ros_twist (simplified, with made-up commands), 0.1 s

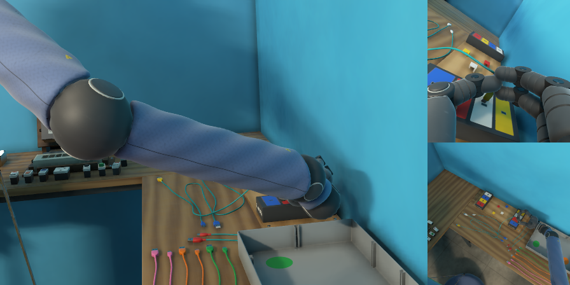R 860 -224 102, 24 96 -12, 85 -14 50, 0, tips 0 -7 159, 15 4 161, -15 5 160. Base. Camera 340 -1481 537, 23 94 -24, 97 -25 -6

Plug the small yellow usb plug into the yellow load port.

twist: {linear: {x: 0.008, y: 0.001, z: -0.023}, angular: {x: 0.00, y: 0.00, z: 0.00}}
gripper: {position: 0.000}
thumb: {thumb_x: 0.000, thumb_y: 0.009, thumb_z: 0.000}
index: {index_x: 0.000, index_y: -0.013, index_z: -0.008}
middle: {middle_x: 0.000, middle_y: 0.000, middle_z: 0.000}
cmd_vel: {linear: {x: 0.000, y: 0.000}, angular: {z: 0.00}}
